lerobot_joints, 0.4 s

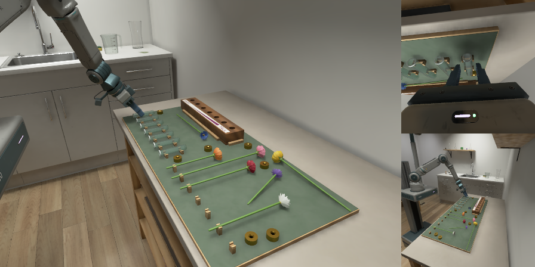R joints -45 52 4 100 -93 25 -52, 533 402 863, 57 7 -82, -12 99 0, 36. Torso joints 587. Base. Camera 440 -679 1273, 28 85 -44, 95 -33 -2
{"j1.pos": -45.2, "j2.pos": 52.5, "j3.pos": 4.1, "j4.pos": 100.4, "j5.pos": -93.5, "j6.pos": 25.1, "j7.pos": -52.5, "grip.pos": 33, "t1.pos": 587.4, "forward.pos": 0.0, "left.pos": 0.0, "turn_left.pos": 0.0}

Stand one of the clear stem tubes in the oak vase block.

{"j1.pos": -44.9, "j2.pos": 53.9, "j3.pos": 3.9, "j4.pos": 99.0, "j5.pos": -94.2, "j6.pos": 24.8, "j7.pos": -52.1, "grip.pos": 33, "t1.pos": 587.5, "forward.pos": 0.0, "left.pos": 0.0, "turn_left.pos": 0.0}
